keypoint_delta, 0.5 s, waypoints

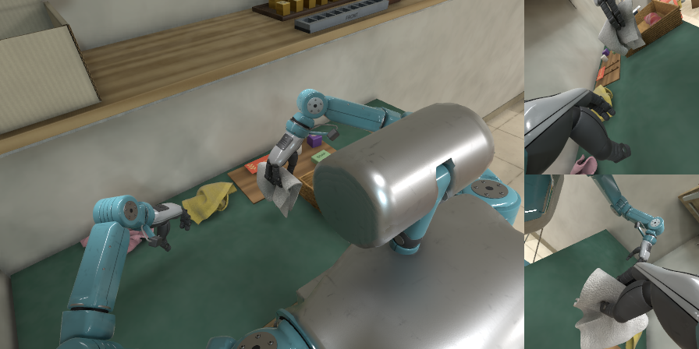R 22 603 651, -1 100 -1, -83 -1 -56, 6, tips 17 37 124, 22 58 125, 4 58 125. L -265 671 526, 0 100 0, -44 0 -90, 60, tips 15 -9 124, 21 -84 126, 4 -84 125. Base. Camera 794, -4 66 75, 100 6 0

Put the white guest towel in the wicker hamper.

R657506584484501489494499496t501517494i499487495m500495498 L500500500498500496502500504t500500500i500501500m500500500 B500500500
